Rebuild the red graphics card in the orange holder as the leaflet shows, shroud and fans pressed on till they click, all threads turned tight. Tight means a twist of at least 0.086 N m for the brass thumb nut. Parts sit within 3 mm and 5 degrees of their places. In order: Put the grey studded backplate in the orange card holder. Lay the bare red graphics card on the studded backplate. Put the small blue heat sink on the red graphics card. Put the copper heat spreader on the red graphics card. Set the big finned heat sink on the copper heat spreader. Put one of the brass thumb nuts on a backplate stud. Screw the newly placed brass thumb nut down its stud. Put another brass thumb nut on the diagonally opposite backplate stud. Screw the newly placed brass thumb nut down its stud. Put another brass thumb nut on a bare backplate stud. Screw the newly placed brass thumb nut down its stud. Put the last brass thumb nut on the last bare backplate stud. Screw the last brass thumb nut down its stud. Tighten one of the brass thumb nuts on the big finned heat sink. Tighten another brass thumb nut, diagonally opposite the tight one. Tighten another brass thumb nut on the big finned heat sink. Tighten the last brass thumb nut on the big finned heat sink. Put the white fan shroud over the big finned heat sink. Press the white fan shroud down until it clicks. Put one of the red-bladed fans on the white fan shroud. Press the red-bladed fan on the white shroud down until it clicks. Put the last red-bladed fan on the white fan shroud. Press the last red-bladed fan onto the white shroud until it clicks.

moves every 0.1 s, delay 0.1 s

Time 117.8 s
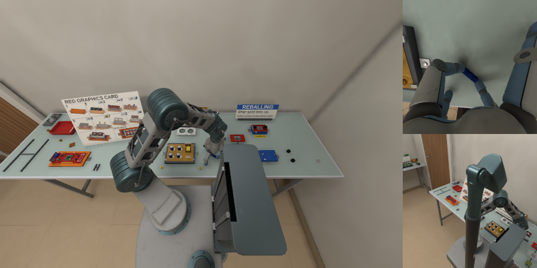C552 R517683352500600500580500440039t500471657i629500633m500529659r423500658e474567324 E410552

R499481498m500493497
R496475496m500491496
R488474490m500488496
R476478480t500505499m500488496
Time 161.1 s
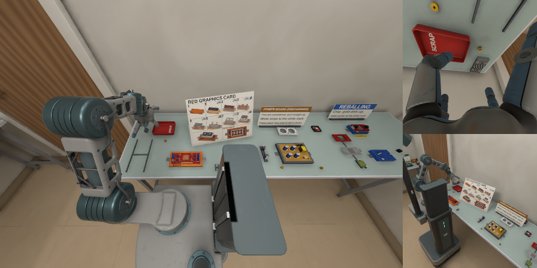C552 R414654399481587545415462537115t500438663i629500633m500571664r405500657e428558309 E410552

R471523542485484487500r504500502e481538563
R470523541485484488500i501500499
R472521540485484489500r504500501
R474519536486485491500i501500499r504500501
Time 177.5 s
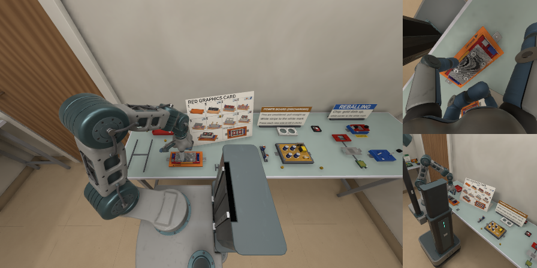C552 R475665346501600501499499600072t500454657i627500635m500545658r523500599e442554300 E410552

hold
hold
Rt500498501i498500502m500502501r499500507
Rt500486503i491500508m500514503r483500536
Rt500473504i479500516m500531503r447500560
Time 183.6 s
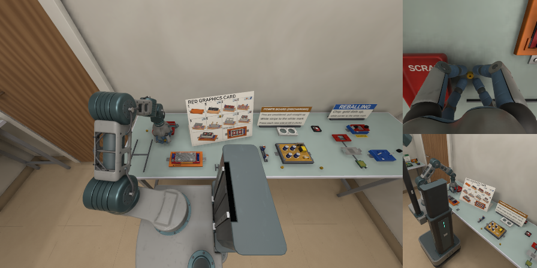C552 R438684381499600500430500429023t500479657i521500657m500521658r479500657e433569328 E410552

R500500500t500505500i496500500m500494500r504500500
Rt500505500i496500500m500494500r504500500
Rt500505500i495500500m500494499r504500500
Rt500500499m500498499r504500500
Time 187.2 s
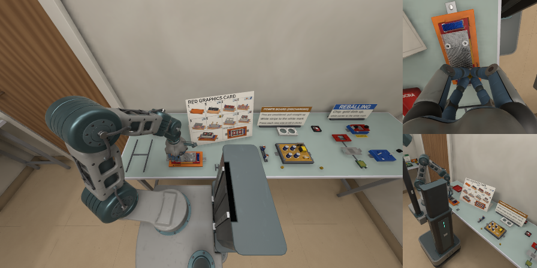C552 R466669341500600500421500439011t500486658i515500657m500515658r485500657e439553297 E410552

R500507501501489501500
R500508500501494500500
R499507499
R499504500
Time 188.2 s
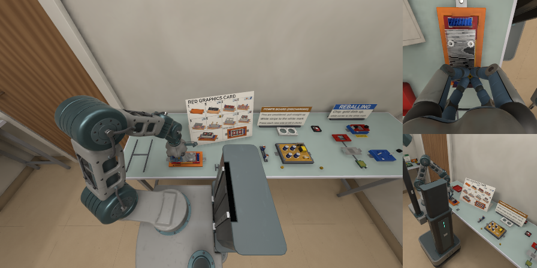C552 R466673341500600501431500428011t500486658i515500657m500515658r485500657e441554299 E410552

R500501501500538500500t500505498i493499496r507499496
R500501501500551500500i493499496r507499497
R500501501500558500500i493499496r506499497
R500501501500561501500i493499497r506499497
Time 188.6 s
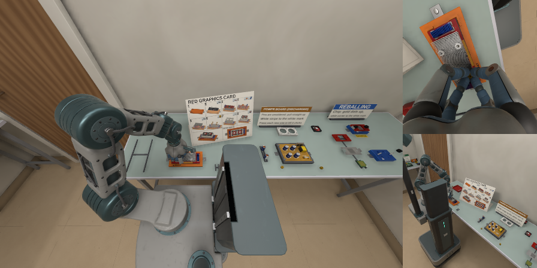C552 R466673341500600501405500468010t500486657i514500657m500515658r486500657e441554300 E410552

R500500501500562501500
R500500501500562501500
R501501501500562500500
R501501501500561500500i493499496r506499497
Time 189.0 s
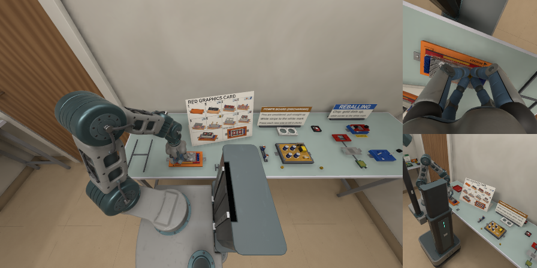C552 R466673341500600500415500552010t500486658i515500657m500515658r486500657e441553301 E410552

R501501501500561500500i493499496r506499497
R501501501500562501500i493499496r506499497
R501500501500562501500i493499496m500492496r506499497
R501500501500562500500i493499497r506499497
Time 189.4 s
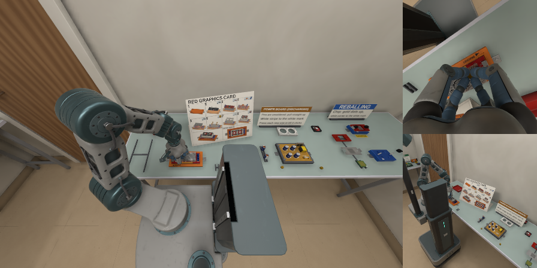C552 R466673341500600500486500599010t500486658i514500657m500515658r486500657e441552302 E410552

R501501501500562500500i493499497r506499497
R501501501500562500500i493499497r506499497
R501500500500561500500i493499497r506499497e500502497
R501500500500561500500i493499497r506499497
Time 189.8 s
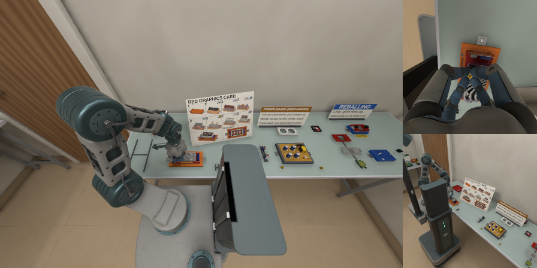C552 R466673341500600500567500574010t500486658i514500657m500515658r486500657e441551303 E410552

R501500500501562500500t500506497i493499497r506499497
R501501501500562500500i493499496r506499497
R501501500500561500500i493498497r506498497e501501499
R501500500500561500500i493498497r507498497
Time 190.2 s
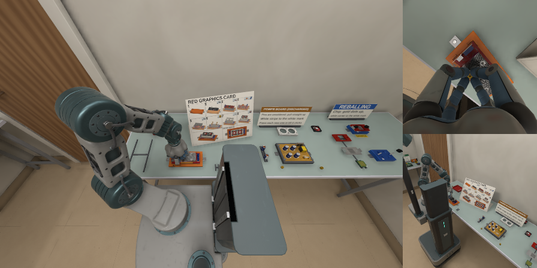C552 R466673341500600500600500495010t500486658i514500657m500515658r485500657e441552303 E410552

R500500499500561500500i494498497r507498497
R500501500500561500500i493498497r507498497
R500500500500561500500i493498497r507498497e500502498
R500500500500561500500i494498497r507498497
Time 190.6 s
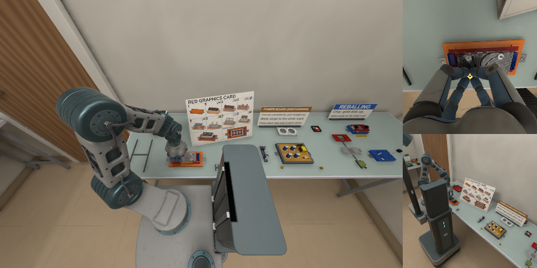C552 R466673341500600500560500420010t500486657i514500657m500515658r485500657e441552303 E410552

R500501500500561500500i493498497r507498497
R500501500500557500500i493498497r506498497
R500500500500536500500i493498497r506498497
R499500500500514500500i493498497r506498497
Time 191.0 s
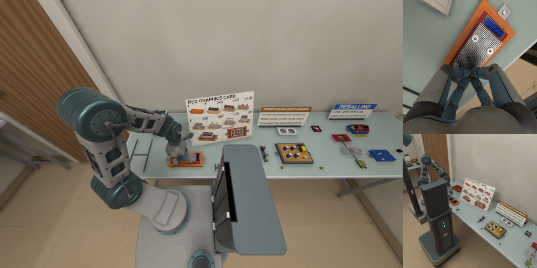C552 R466673341500600500478500402010t500487657i514500657m500515658r486500657e441552303 E410552

Ri493498497r506498497
Ri493498497r506498497
Ri493498496r506498497
R500501500500494500500t500503499i496499498m500496498r503499498
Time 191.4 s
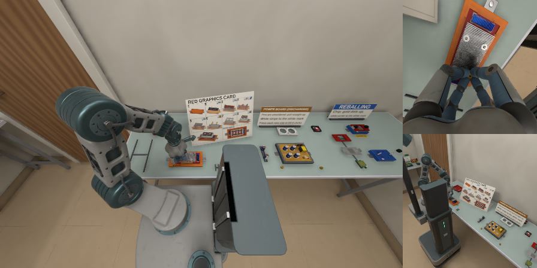C552 R466673341500600500466500406010t500487657i514500657m500515658r486500657e441552303 E410552

R500501500500485500500t500499500i501500500m500499500r499500500
R500500500500471500500t500498500i502500500m500502500r498500500
R500499500500456500500t500496500i504500500m500504500r496500500
R500498500500445500500
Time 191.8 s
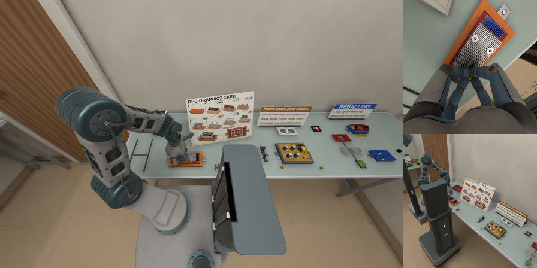C552 R466673341500600500495500400014t500485658i516500657m500517658r484500657e441552303 E410552

R501499500500441500500r498500500
R501499500501440500500
R500500501501439500500t500499499m500500499
R500500500500439500500t500499499e500503494
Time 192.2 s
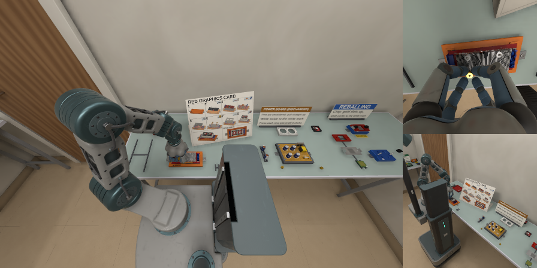C552 R466672341500600501572501430019t500482658i519500657m500520658r481500657e441552302 E410552

R500500500500439500500t500499500
R500500500500439500500r500500501
R500500500500439499500
R500500500500439499500
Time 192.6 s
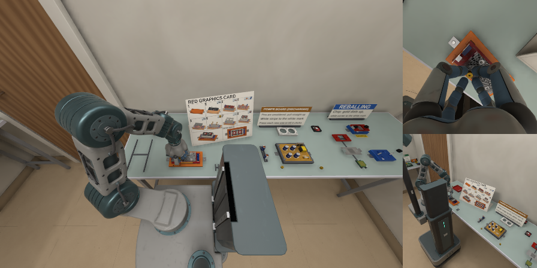C552 R466672341500600500599500511020t500481657i519500657m500519657r481500657e441553300 E410552

R500500500500440500500
R500500500500440500500
R500500500500439500500
R500500500500439500500
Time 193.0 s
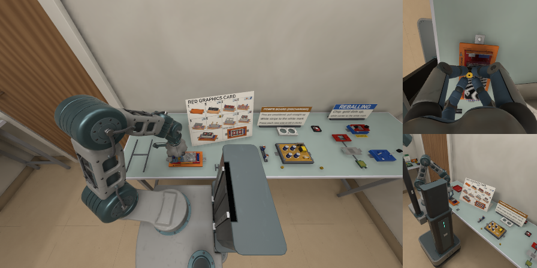C552 R466672341500600500555500583020t500481657i519500657m500519657r481500658e441554299 E410552

R500500500500439500500
R500500500500439500500
R500500500500439499500
R500500500501439499500e499500500
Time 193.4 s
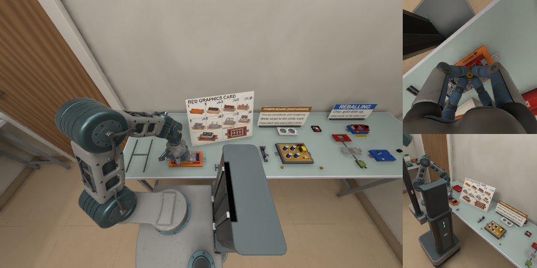C552 R466672341499600500471500596020t500481657i519500657m500519657r481500658e441555298 E410552

R500500500500439500500
R500500501500439500500
R500500500500439500500e500499500
R500500499501439500500
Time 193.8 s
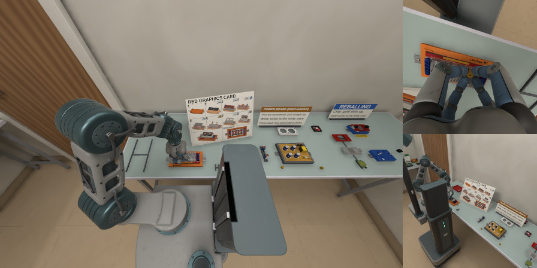C552 R466672341499600500408499538020t500481657i519500657m500519657r481500658e441555298 E410552

R500501500500440499500
R500501500500439499500
R500501499500439500500
R500501500500452500500
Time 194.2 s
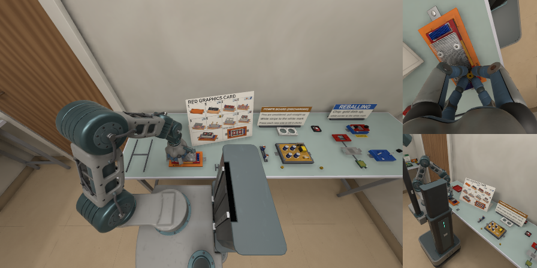C552 R467673341500600500412500453020t500481657i519500657m500519657r481500658e442556297 E410552

R500500500500476500500
hold
hold
Rt500505500i496500500m500495500r504500500
R500500500501502500500t500503499i496500499m500496499r505500498
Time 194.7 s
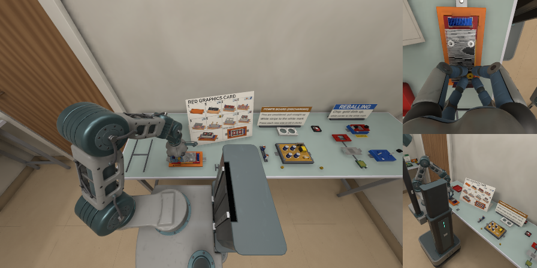C552 R466673341500600500431500428020t500481657i519500657m500519657r481500658e442556296 E410552

R500500500500504500500t500504500i496500500m500496500r504500500
R500500500500507500500t500502499i497500498m500497498r504500498
R500500500500519500500t500504498i494500496m500493496r508500496
R500500500500534500500
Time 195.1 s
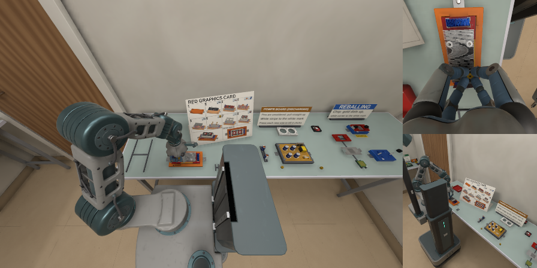C552 R467673341500600500427500431013t500485657i516500657m500517657r484500658e442556296 E410552

R500500500500547500500i495500497m500494497
R500500500500555500500i495500498m500495498r506500497
R500500500500558500500
R500500501500558500500
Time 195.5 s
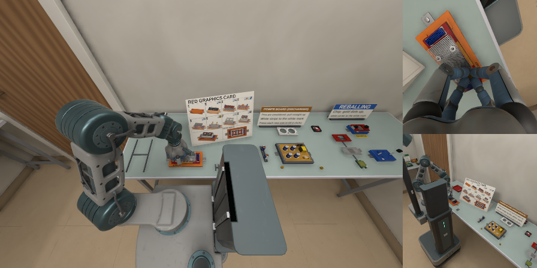C552 R466673341500600501401500486011t500486656i515500656m500515656r486500657e441555297 E410552

R500500501500559501500
R500500500500559501500
R500500500500559501500
R500500500499559500500
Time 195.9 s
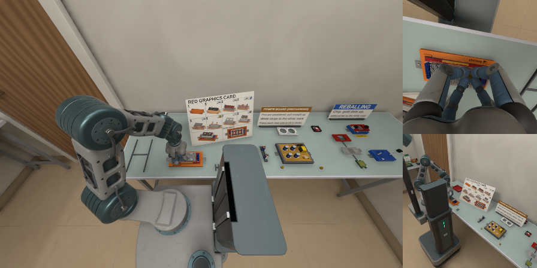C552 R466673341500600501424499565011t500486656i515500656m500515656r486500657e441554299 E410552

R500500500499559500500
R500500501500558500500
R500500500500558500500
R500500500500559501500
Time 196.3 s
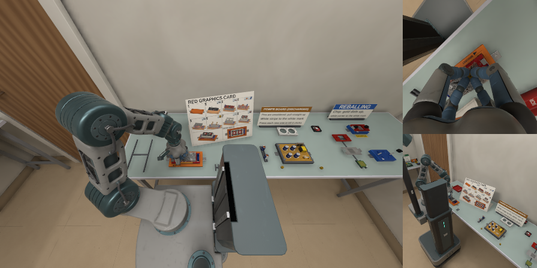C552 R466673341500600500499500600010t500485656i515500656m500515656r486500657e441553301 E410552

R500500501500559501500
R500500500500559500500
R500500501500559500500
R500500501500559500500
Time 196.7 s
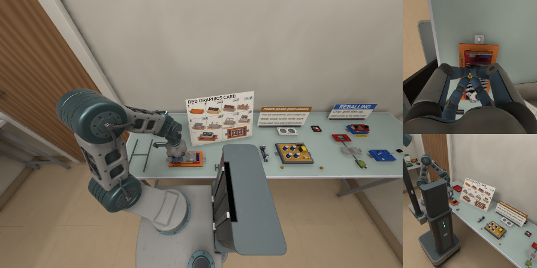C552 R466673341500600500574500567010t500485656i515500656m500515656r486500657e441552302 E410552

R501500500500559500500
R501500500500559500500
R500500500500559500500e500501497
R500500500500558500500i496499498m500496498r506499497
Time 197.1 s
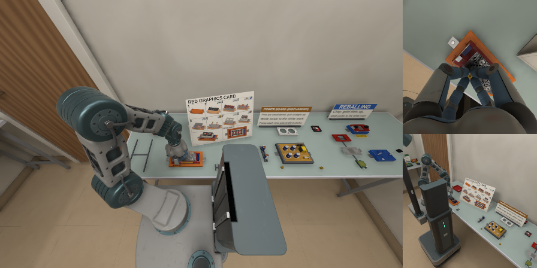C552 R467673341500600500599500488010t500485656i515500656m500515656r486500657e441552303 E410552

R500500500501558500500
R500500501500559500500i496499498r506499497
R500500500500559500500i496499498r506499497e499500498
R500500500500559500500i496499499r506499497
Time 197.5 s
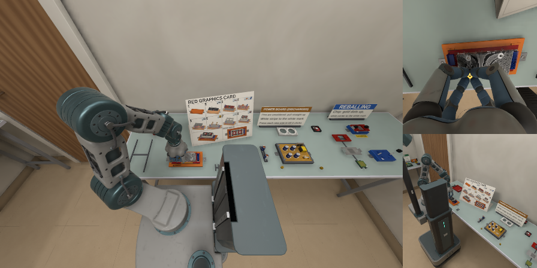C552 R466673341500600500557500418010t500486656i514500656m500515656r486500657e441552303 E410552

R500500500500559500500i496499499r506499497
R500500500500555500500i496499498r506499497
R500500500500535500500i496499498r506499497
R500500500500514500500i496499498r506499497
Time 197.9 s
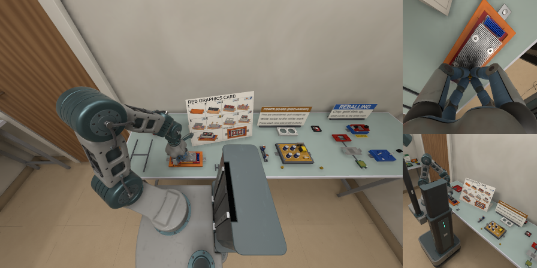C552 R466673341500600500478500402010t500486656i515500656m500515656r486500657e441552303 E410552

Ri496499498r506499497
Ri496499498r506499497
Ri496499498r506499497
R500500500500494500500t500501499i498500499m500498499r503499499
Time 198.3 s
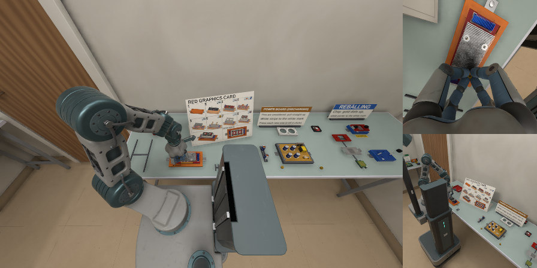C552 R466673341500600500466500406010t500486656i515500656m500515656r486500656e441552303 E410552

R500500500500485500500t500501500i500500501m500499500r500500501
R500499500500471500500t500498500i502500500m500502500r498500500
R500498500500456500500
R500498500500446500500
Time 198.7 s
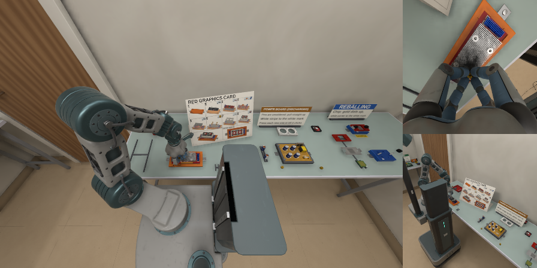C552 R466672341500600500496500400013t500485656i516500657m500516657r484500657e441552303 E410552

R500499500500441500500
R500500500500439500500t500499500i501500500r498500500
R500500500500439500500t500498501i502500501m500501501e501504495
R500500500500439500500t500498501m500502501r498500501
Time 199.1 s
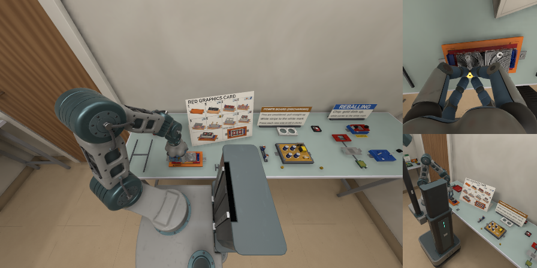C552 R466672341500600500572500431015t500483656i517500656m500517656r483500657e440552302 E410552

R500500499500439500500t500498501
R501500500500439500500
R500500500500439500500r499500500
R500500500501439500500
